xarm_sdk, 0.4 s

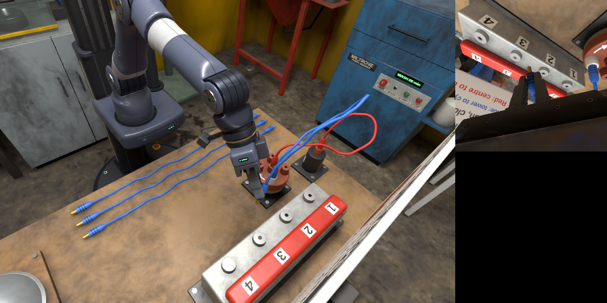R 714 -11 187, 54 3 -84, -62 68 -38, 14. Base. Camera 886 -295 661, -47 48 -74, 66 75 7
arm.set_servo_cartesian([714.2, -11.4, 186.9, -155.5, 22.7, -127.5])
arm.set_gripper_position(111)
base.move(0.0, 0.0, 0.0)

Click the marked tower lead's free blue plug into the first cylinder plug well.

arm.set_servo_cartesian([748.1, 58.4, 181.8, -168.9, 33.9, -128.8])
arm.set_gripper_position(3)
base.move(-0.1, 0.0, 0.0)
